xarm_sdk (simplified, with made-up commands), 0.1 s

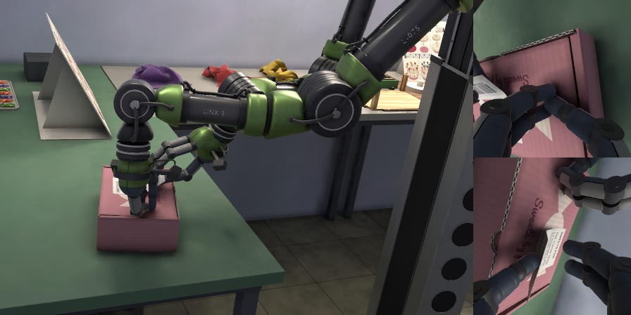R 573 57 116, 81 11 -57, 48 42 77, 25, tips 0 -22 146, 12 20 147, -12 20 146. L 605 149 86, -22 -46 -86, 25 83 -50, 0, tips 0 1 143, 12 -5 147, -12 -6 146. Base. Camera 662 1207 650, -19 -90 -38, -98 16 13
right.set_servo_cartesian([572.5, 56.8, 116.2, 126.5, 16.6, 109.8])
right.set_gripper_position(165)
right.move_thumb(0.0, -21.8, 145.8)
right.move_index(11.5, 19.7, 146.6)
right.move_middle(-11.5, 19.9, 146.4)
left.set_servo_cartesian([605.2, 149.0, 86.5, -149.7, -4.1, 160.8])
left.set_gripper_position(0)
left.move_thumb(0.0, 0.6, 143.2)
left.move_index(11.5, -5.5, 146.7)
left.move_middle(-11.5, -5.9, 146.4)
base.move(0.0, 0.0, 0.0)

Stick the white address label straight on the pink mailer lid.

right.set_servo_cartesian([573.4, 58.6, 115.9, 126.6, 16.6, 109.9])
right.set_gripper_position(161)
right.move_thumb(0.0, -20.9, 145.0)
right.move_index(11.5, 20.1, 146.7)
right.move_middle(-11.5, 20.1, 146.4)
left.set_servo_cartesian([603.7, 147.0, 77.5, -150.0, -4.8, 161.0])
left.move_thumb(0.0, -0.4, 143.0)
left.move_index(11.5, -1.3, 145.2)
left.move_middle(-11.5, 1.7, 144.5)
